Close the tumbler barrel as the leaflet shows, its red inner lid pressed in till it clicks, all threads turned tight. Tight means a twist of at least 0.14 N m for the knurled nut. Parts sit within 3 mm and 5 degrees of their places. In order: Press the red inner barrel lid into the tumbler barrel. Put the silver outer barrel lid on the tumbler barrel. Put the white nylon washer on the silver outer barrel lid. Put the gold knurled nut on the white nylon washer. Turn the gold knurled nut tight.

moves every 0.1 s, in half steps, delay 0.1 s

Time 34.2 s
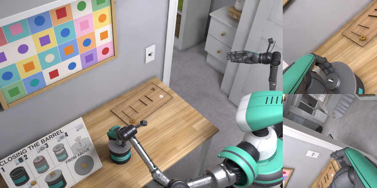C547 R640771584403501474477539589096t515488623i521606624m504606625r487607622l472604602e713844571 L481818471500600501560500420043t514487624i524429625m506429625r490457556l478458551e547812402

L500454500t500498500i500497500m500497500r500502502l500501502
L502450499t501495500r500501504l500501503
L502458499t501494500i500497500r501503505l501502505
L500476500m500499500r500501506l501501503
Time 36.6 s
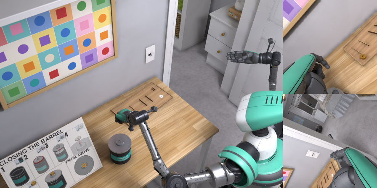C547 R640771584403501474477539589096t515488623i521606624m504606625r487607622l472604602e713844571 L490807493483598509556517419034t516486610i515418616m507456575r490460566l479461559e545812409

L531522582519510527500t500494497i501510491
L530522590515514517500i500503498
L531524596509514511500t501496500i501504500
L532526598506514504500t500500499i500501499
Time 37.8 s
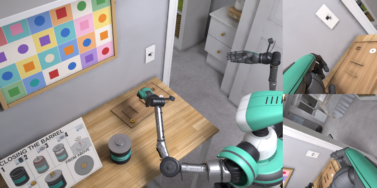C547 R640771584403501474477539589096t515488623i521606624m504606625r487607622l472604602e713844571 L517824550477593528524533409020t516477606i517429608m506456574r490460566l479461559e544820438

L563532574488514488500i500500499
L557532571479512483500i500500499
L553532568474510481500
L551536567471508480500
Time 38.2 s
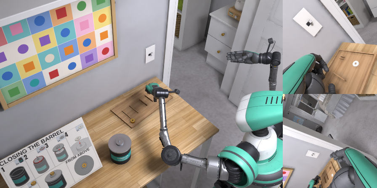C547 R640771584403501474477539589096t515488623i521606624m504606625r487607622l472604602e713844571 L530831565490598516518517403019t516477606i517429607m506456574r490460566l479461559e548818456

L546544567473504484500
L541554565482502489500
L531556552489500494500
L517550532
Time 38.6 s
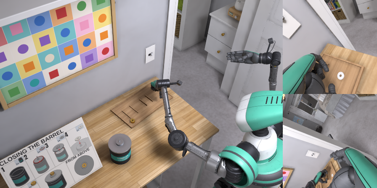C547 R640771584403501474477539589096t515488623i521606624m504606625r487607622l472604602e714844571 L539842577500600500517500401019t516477606i517429607m506456574r490460566l479461559e558816474

L507536515
L502520504
hold
hold
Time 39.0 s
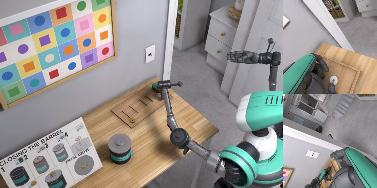C547 R640771584403501474477539589096t515488623i521606624m504606625r487607622l472604602e713844571 L540847579499600500517500402019t516477606i517429607m506456574r490460566l479461559e559818475

hold
L499500498
L501504497
L501506497
L501508497499500498500
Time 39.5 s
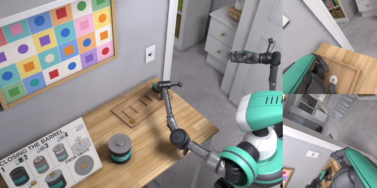C547 R640771584403501474477539589096t515488623i521606624m504606625r487607622l472604602e713844571 L540848579499600500517500402019t516477606i517429607m506456574r490460566l479461559e559819474

L501510497
L502510499
L500508500
L500508500
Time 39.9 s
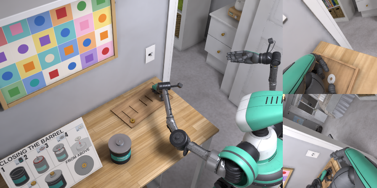C547 R640771584403501474477539589096t515488623i521606624m504606625r487607622l472604602e713844571 L540850579500600500517500402019t516477606i517429607m506456574r490460566l479461559e559820474

L500508500
L500508500
L500510500i500500501
L500500500
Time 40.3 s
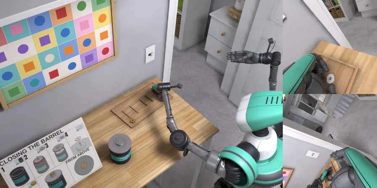C547 R640771584403501474476539589096t515488623i521606624m504606625r487607622l472604602e713844571 L540851579500600500517500402019t516477606i517429607m506456574r490460566l479461559e559820474

hold
L500500500
hold
hold
hold
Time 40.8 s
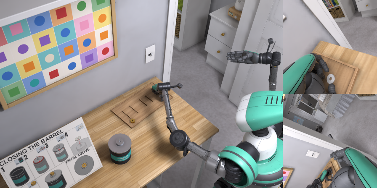C547 R640771584403501474477539589096t515488623i521606624m504606625r487607622l472604602e713844571 L540850579500600500517500402019t516477606i517429608m506456574r490460566l479461559e559820474

Lt501496500i500504500
Lt501495500i501505500
hold
Li500505500
Li500504500
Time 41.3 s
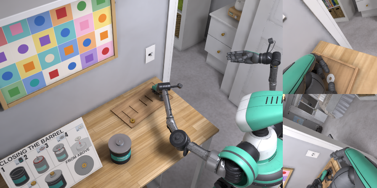C547 R640771584403501474477539589096t515488623i521606624m504606625r487607622l472604602e713844571 L540850579500600500517500402012t517472606i518434607m506456574r490460566l479461559e559820474

Lt500498500i500504500
Lt500497500i500504500
L499502498t500499500i500500501
Lt500499499i500502499m500500499
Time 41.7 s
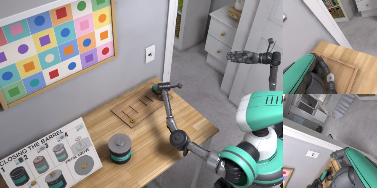C547 R640771584403501474477539589096t515488623i521606624m504606625r487607622l472604602e713844571 L540850579500600500517500401009t517471607i518436608m506457574r490460566l479461559e559820474

Lt501498498i501504498m501500497r500500497l500500497
L500502500t500498499
Lt500497499i501505499m500500497r500500497
Lm500500497r500500497l501499498
Lm500500497l501499498
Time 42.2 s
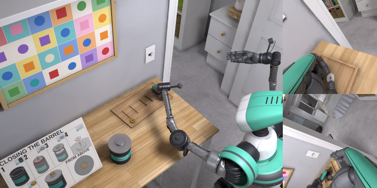C547 R640771584403501474477539589096t515488623i521606624m504606625r487607622l472604602e713844571 L540850579500600500517500402009t518471606i518437608m506456571r490460562l479461557e559820474

Lm500500497r500500497l501499498
L499494498m500500497l500500498
L498472496
L491446486505498502500m500499498r500499498l500499498
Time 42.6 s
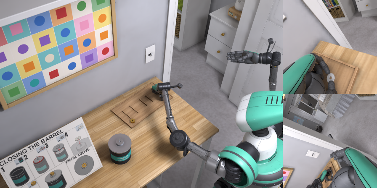C547 R640771584403501474477539589096t515488623i521606624m504606625r487607622l472604602e713844571 L540850578500600500517500402009t518471607i518437608m506456567r490460559l479460554e559819474

L479430459511496506500
L464432435518494510500
L454444424524492513500m500500499r499499499
L447456423528490518500
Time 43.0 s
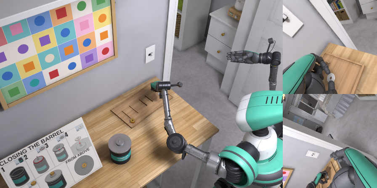C547 R640771584403501474476539589096t515488623i521606624m504606625r487607622l472604602e713844571 L534836570495599509520510403009t518471607i518437608m506455565r490459558l479459552e550820460

L442462421526486519500e463518391
L437464421523484516500e474508402
L433466421513484509500e483500420
L432464419504484505500e490492434
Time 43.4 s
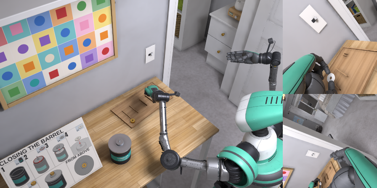C547 R640771584403501474476539589096t515488623i521606624m504606625r487607622l472604602e713844571 L519827552480594526529531410009t518470607i518437608m506456564r490458557l479459552e544822440

L434466418501482502500e493488442
L439464416500482500500
L443466410498482501500
L448470405498484501500
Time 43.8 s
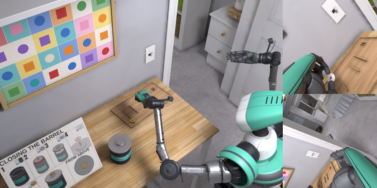C547 R640771584403501474476539589096t515488623i521606624m504606625r487607622l472604602e713844571 L507820536476594525538532414009t518470607i518437608m506456564r490458557l479459552e543820427

L453472403498484501500
L461476401497484499500
L464480398495486498500
L466484397493488494500
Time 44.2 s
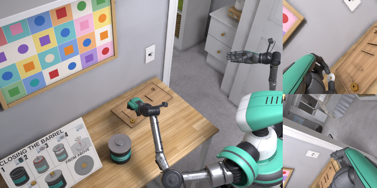C547 R640771584403501474476539589096t515488623i521606624m504606625r487607622l472604602e713844571 L497815515473594520548532418009t518470607i518437608m506456564r490458557l479459552e544818413

L467488399486488484500e510478456
L466490401482490475500
L465492404481494469500
L463496405481496469500
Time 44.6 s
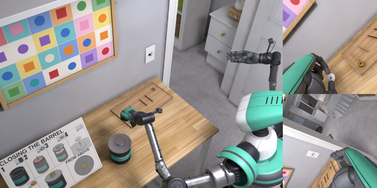C547 R640771584403501474476539589096t515488623i521606624m504606625r487607622l472604602e713844571 L490813494484598509558517420009t518470607i518437608m506456564r490458557l479459552e546814407

L461502406486498475500
L462506412492500484500
L470506430497500493500
L479502455
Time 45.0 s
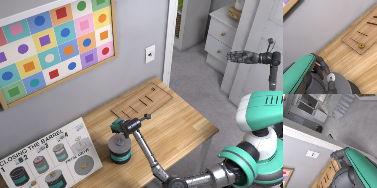C547 R640771584403501474477539589096t515488623i521606624m504606625r487607622l472604602e713844571 L483814474500600502560501420009t518470607i518437608m506456564r490458557l479459552e546812405

L491502480
hold
L500500500
hold
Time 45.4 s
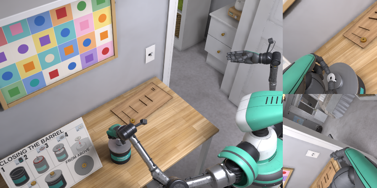C547 R640771584403501474477539589096t515488623i521606624m504606625r487607622l472604602e713844571 L481814470500600501560501420009t518470607i518437608m506456564r490458557l479459552e547812404

hold
L497504499
L497508499
L499510498
L500510500
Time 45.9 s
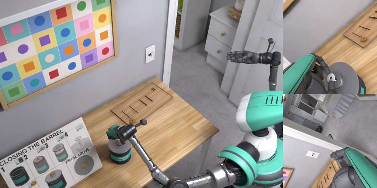C547 R640771584403501474477539589096t515488623i521606624m504606625r487607622l472604602e713844571 L480815470500600501560501420009t518470607i518437608m506456564r490458557l479459552e547812404

L500510500
L500510500
L500510500
L500510500
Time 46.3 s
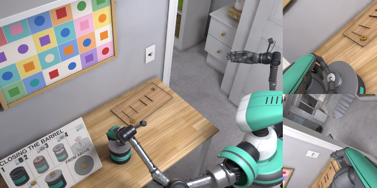C547 R640771584403501474477539589096t515488623i521606624m504606625r487607622l472604602e713844571 L480817470500600501560501420009t518470607i518437608m506456564r490458557l479459552e547813403

L500510500
L500510500
L500510500
L500510500
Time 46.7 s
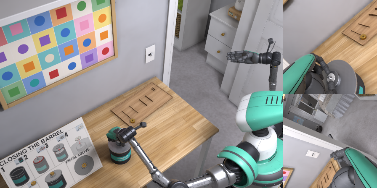C547 R640771584403501474477539589096t515488623i521606624m504606625r487607622l472604602e713844571 L480820470500600501560501420009t518470607i518437608m506456564r490458557l479459552e548814402

hold
L500500500500500500500
hold
hold
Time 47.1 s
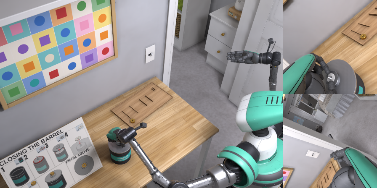C547 R640771584403501474477539589096t515488623i521606624m504606625r487607622l472604602e713844571 L480820470500600501560501420009t518470607i518437608m506456564r490458557l479459552e548814402

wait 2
Li501505497
hold
L500500500499500498500t500499500i500502499
Lt500501500i500500501
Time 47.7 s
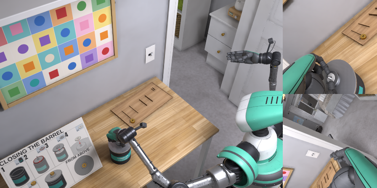C547 R640771584403501474477539589096t515488623i521606624m504606625r487607622l472604602e713844571 L480820470500600501560501420009t518470607i518437608m506456564r490458557l479459552e548814402

Li500499500
Lt500502500i500498500
Lt500503500i500497500
Lt500504500i500496500
Lt500502500
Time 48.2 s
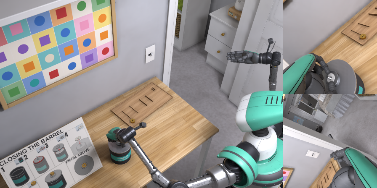C547 R640771584403501474477539589096t515488623i521606624m504606625r487607622l472604602e713844571 L480820470501600501560500420013t518473607i518435608m506456564r490458557l479459552e548814402

hold
L500488500i499499500m500501503r500500502l500501502
L500470500m500501504
L500458500m500501505r500500503
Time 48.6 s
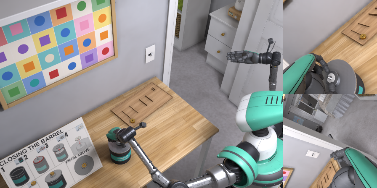C547 R640771584403501474477539589096t515488623i521606624m504606625r487607622l472604602e713844571 L480818470501600501560500420015t518475607i517432608m506456566r490458558l478459553e547813403

L502458499t499500500m500500505r500500504l500500502
L502468499m500500505
Ll500500502
Lm500500502r500500502
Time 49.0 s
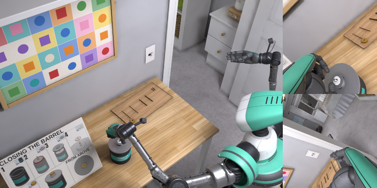C547 R640771584403501474477539589096t515488623i521606624m504606625r487607622l472604602e713844571 L481811470501600501560501420015t517475607i517432608m506457572r490458562l478460556e546811407

Lr500500502l500500502
Lm500500501
Lt500501501i499498502r500501501l501500501
Lt501507509i498490511r500501501
Lt502520517i498476517l501501501
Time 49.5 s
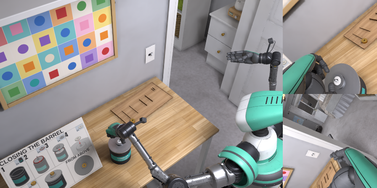C547 R640771584403501474477539589096t515488623i521606624m504606625r487607622l472604602e713844571 L480811470501600501560500420017t517475607i517430610m506457574r490459565l478460558e546811407

Lt501529515i499469512r500501501
Lt498528507i501476504
Lt497518500i501488499l500500501
hold
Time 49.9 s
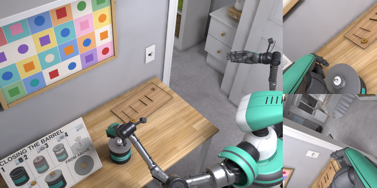C547 R640771584403501474477539589096t515488623i521606624m504606625r487607622l472604602e713844571 L480811470500600501560500420066t517507624i515396624m506457574r490460566l479461559e546811407

Lt499503499
L500498500t499500500
L501488506t499494501i499505501
L503470516t500488501i500511501
L509472542502494504500t500487501i500515501
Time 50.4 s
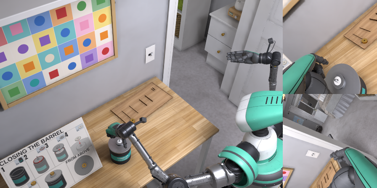C547 R640771584403501474477539589096t515488623i521606624m504606625r487607622l472604602e713844571 L480809471500600501560501420065t515508624i515398625m506457574r490460566l478461559e545810409

L513490576503486512500t500488500i500513500
L512510589508480518500t500489500i500513500
L510520584512476521500t500488500i500513500
L508524575515474522500t500488500i500512500
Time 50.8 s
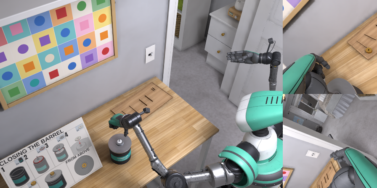C547 R640771584403501474477539589096t515488623i521606624m504606625r487607622l472604602e713844571 L482808486491599505568509427040t515492625i515417625m506457574r490460566l478461559e544812412

L510524570519474522500t500489500i500505500
L513526567518474516500t500498500
L516530568517470508500t500499500i500505500m500500499r500500499l501500499e497516521
L517532565512468497500i500502500m500499500r500499500l501500500e492508541
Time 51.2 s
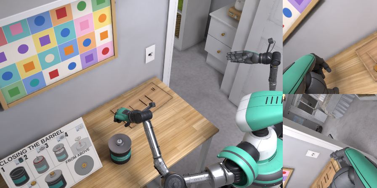C547 R640771584403501474477539589096t515488623i521606624m504606625r487607622l472604602e713844571 L484814501477596513578526444027t515482625i515424625m506457574r490460566l478461559e544817415

L519532560505468487500t500498500i500502500e492502559
L520534553500470480500t500492499i500506499m500500498r500500498l500500499
L523534549494472478500t500498500i500501500m500500501r500501500l500501500
L524538548491472476500i500499500m500500501r500500501
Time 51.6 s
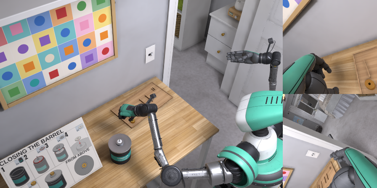C547 R640771584403501474477539589096t515488623i521606624m504606625r487607622l472604602e713844571 L488821513483598511591520464020t515478624i515430625m506456573r490460565l479461559e543817428

L525542550489472476500t500502500l500500501
L522556554489476481500
L520568553490484487500
L515566542494492492500
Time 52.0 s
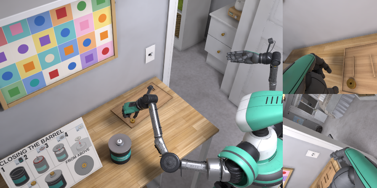C547 R640771584403501474477539589096t515488623i521606624m504606625r487607622l472604602e713844571 L494832524498600502598503481023t515480624i515427625m506456574r490460566l479461560e545818444

L508554523
L502534510500500500500
L501514502
hold
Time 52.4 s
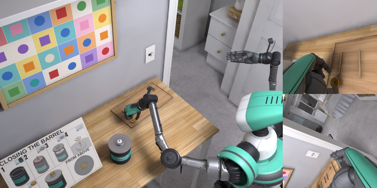C547 R640771584403501474477539589096t515488623i521606624m504606625r487607622l472604602e713844571 L495842528500600500598500483023t515480624i515427625m506456574r490460566l479461560e545821447

hold
hold
L499500498500494500500
L501500497500486500500
